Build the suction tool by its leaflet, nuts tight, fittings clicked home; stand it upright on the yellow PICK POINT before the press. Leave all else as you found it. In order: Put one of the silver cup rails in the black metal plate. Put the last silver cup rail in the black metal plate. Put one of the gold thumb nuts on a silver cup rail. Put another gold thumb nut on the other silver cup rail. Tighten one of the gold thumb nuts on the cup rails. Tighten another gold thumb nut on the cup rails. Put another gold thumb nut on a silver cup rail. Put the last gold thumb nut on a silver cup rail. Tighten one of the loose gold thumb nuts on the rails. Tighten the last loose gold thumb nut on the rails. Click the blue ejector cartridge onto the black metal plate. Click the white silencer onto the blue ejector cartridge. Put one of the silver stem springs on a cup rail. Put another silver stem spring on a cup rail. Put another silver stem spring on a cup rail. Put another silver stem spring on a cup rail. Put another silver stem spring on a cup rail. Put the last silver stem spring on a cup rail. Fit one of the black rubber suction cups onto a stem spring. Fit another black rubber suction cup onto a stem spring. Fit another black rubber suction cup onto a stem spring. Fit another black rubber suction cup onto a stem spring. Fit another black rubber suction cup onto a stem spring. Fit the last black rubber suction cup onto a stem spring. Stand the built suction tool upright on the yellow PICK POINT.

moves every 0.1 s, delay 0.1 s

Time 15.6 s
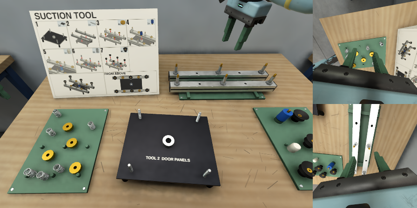C550 R561559368499600499468501595052e582519295 L403562305499600500535500594046e358531247 E500550

R502530509501517500500 L500505500500496500500
R502529506501515499500
R501523503500512500500
R500517501500508500500
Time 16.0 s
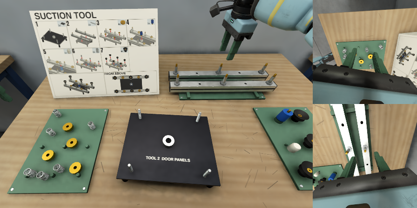C550 R562572372500600500492500600052e578526297 L403565305500600500528500596046e357532246 E500550

R500509500500504500500
hold
hold
hold
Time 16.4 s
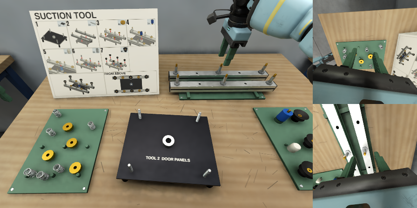C550 R562577372499600499500501600052e579528297 L403565305500600500528500596046e357532246 E500550

R500508500 L500499501501493500500
R500517500 L500499501501487500500e501497499
R500528500 L500500501500484500500
R500533500 L500500500500485500500
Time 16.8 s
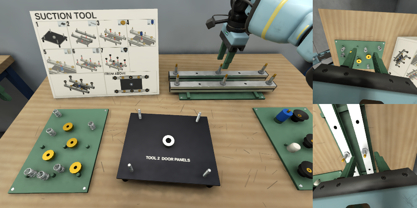C550 R562584373499600499499501600052e580532297 L403565306499600501512499599046e357531246 E500550

R500533500 L500501500500491500500
R500527500
R500521499 L500500500500499500500
R500516500
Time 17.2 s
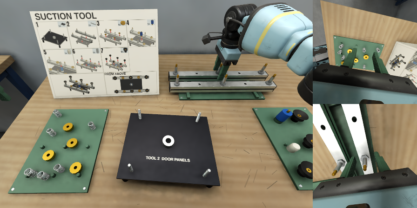C550 R562595372499600499500501600052e581537297 L403565306499600501504499600046e357531246 E500550

R500509500
hold
hold
R500499500500500500460
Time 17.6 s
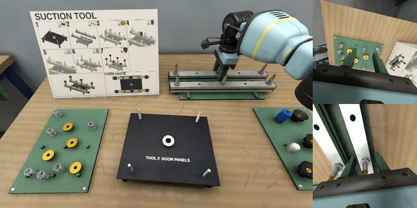C550 R562598372499600499500501600052e581539297 L403565306499600501504499600046e357531246 E500550

R500499500500500500460
R500500500500500500460
R500500500500500500465
hold
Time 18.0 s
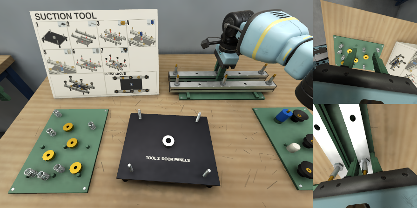C550 R562598372499600499500501600030e581539297 L403565306499600501504499600046e357531246 E500550

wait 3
R500490500
R500478500
R499464501
R499457498500501500500
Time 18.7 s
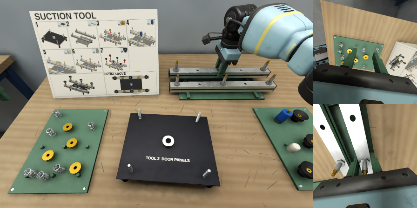C550 R562592372499600499499501600030e581537297 L403565306499600501504499600046e357531246 E500550

R500455488
R501460477
R501475467500501501500
R500490461e544491481
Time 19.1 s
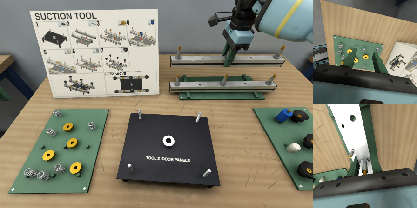C550 R562575366500600500501500600030e588528295 L403565306499600501504499600046e357531246 E500550

R500498457e542493479
R500498452
R500498447499501500500
R500499446
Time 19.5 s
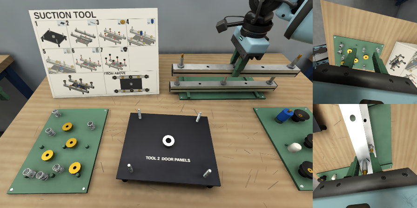C550 R562573346500600500502500600030e607524285 L403564305499600501504499600046e357531246 E500550

R500499447
R499499447
R492499451499501501500
R477500459e505497494
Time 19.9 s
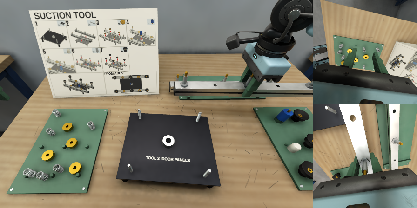C550 R562573322500600500503500600030e622525272 L403564305499600501504499600046e357531246 E500550

R462499472499501500500e490493509 L500500500
R452499487e476493522
R448499496e467493528 Le501498499
R447499499500500501500e462494528
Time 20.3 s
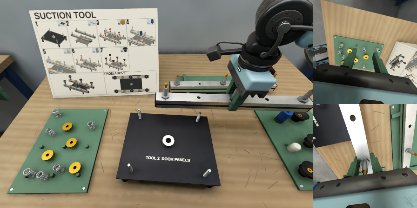C550 R546573314501600499504501600030e617523277 L403564305499600501504499600046e357531246 E500550

R447499500501501501500e460494526
R448499499e458496524
R449498500e457496521
R452501499500500500500e457497518
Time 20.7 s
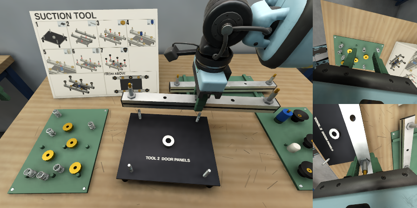C550 R523573314500600500506500600030e600521288 L403565306499600501504499600046e357531246 E500550

R460502500e464497513
R472505500
R485506500500501501500
hold
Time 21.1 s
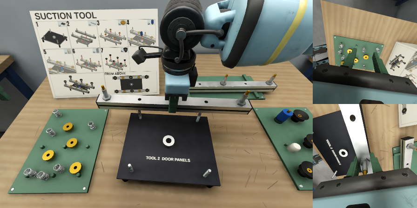C550 R508576314501600499506501600030e584520294 L403565306499600501504499600046e357531246 E500550

hold
hold
hold
R500504499
R500509499
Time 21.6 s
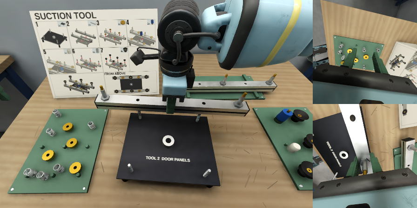C550 R507576314500600499507501600030e583521295 L403565306499600501504499600046e357531246 E500550

R501511499
R501509500
R500505500
hold
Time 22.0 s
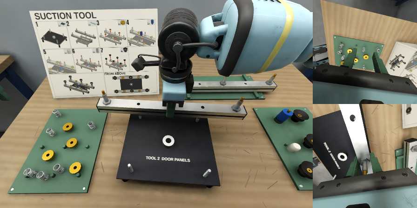C550 R508581313500600499507501600030e584523295 L403565306499600501504499600046e357531246 E500550

hold
R500507500
R500516500
R500518499
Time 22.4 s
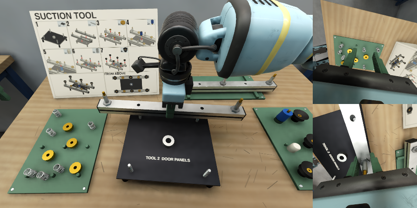C550 R507584314500600499507501600030e584526296 L403565306499600501504499600046e357531246 E500550

R500514499
R500510500
R500509500500500500520
R500505500
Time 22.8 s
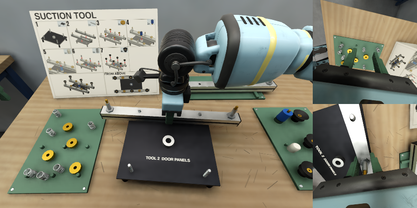C550 R507589313500600499507501600030e583528296 L403565306499600501504499600046e357531246 E500550

hold
hold
R500499500
R500492500
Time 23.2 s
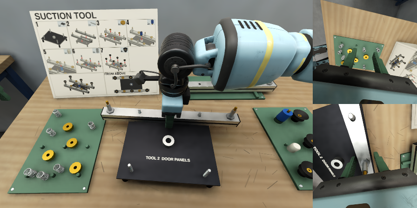C550 R507591314500600500507500600050e583529296 L403565306499600501504499600046e357531246 E500550

R500483500
R500475500
R500470500
R500468500e499480497 Le501500500
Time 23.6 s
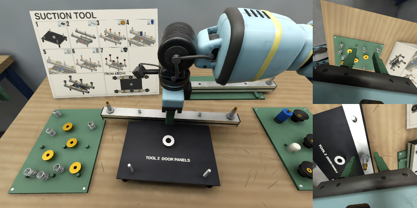C550 R507584314500600500507500600050e584526296 L403565306499600501504499600046e357531246 E500550

R500470500
R500476500
R500484500
R500492500
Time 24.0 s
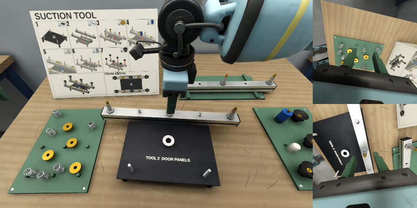C550 R507571314500600499507501600050e583518294 L403565306499600501504499600046e357531246 E500550

hold
R500500500
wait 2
B498496500
B496490500
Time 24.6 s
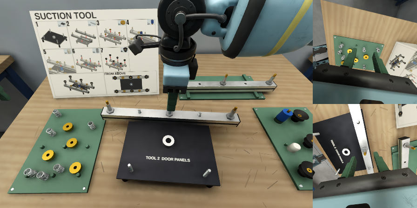C550 R508570313500600499507501600050e584518294 L403565306499600501504499600046e358531246 E500550

B493482501
B490476501
B488471501
B487468501
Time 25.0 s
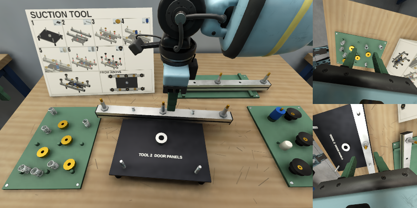C550 R508570313500600499507501600050e583518294 L403565306499600501504499600046e358531246 E500550

B486467502
B487468502
B488470502
B489474501
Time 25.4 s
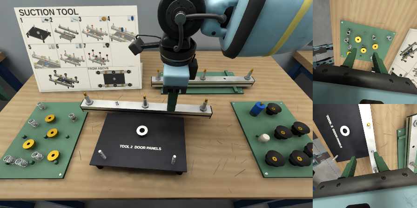C550 R507570314500600499507501600050e583518294 L403564306499600501504499600046e357531246 E500550

B492479501
B495486501
B497493500
hold
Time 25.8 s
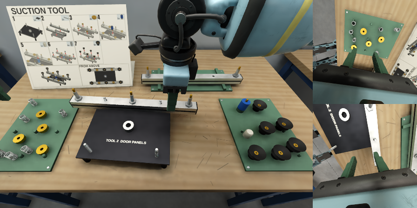C550 R507570314500600500507500600050e583518295 L403564306499600501504499600046e357531246 E500550

hold
hold
hold
hold
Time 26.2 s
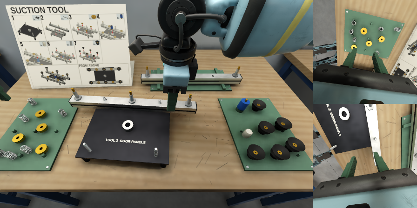C550 R508570313500600499507501600050e583518294 L403565306499600501504499600046e357531246 E500550

hold
hold
R505500510500500500503
R510500521500499500500
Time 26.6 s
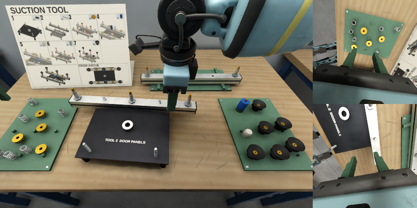C550 R508570315500600499507501600050e584518294 L403565306499600501504499600046e357531246 E500550

R515500532
R519500539500499500500
R522500543500499500500
R522501545500498500500
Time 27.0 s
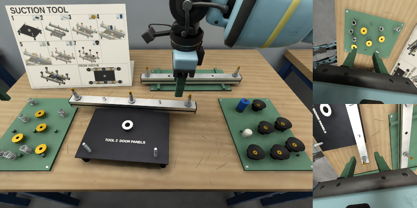C550 R515569328500600499505501600053e585520294 L403565306499600501504499600046e357531246 E500550

R522501546
R522501546501499499500
R522502546501499499500
R521504546
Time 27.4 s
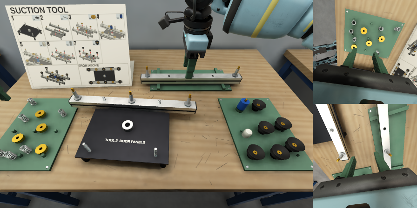C550 R524570348500600499503501600053e582522296 L403564306499600501504499600046e357531246 E500550

R520507543501498500500
R517511537
R512514526501498499500
R506514514
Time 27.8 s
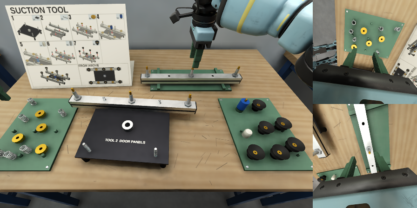C550 R532574365499600499501502600053e572525298 L403565306499600501504499600046e357531246 E500550

R502508506
hold
hold
hold
R500508500
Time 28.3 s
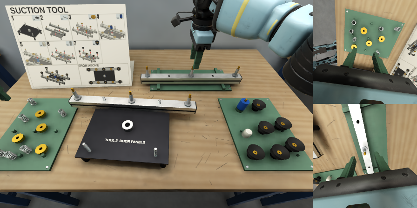C550 R533577367500600499500501600053e568528299 L403564306499600501504499600046e357531246 E500550

R499518500
R499528500500500501500
R499532500
R500532500
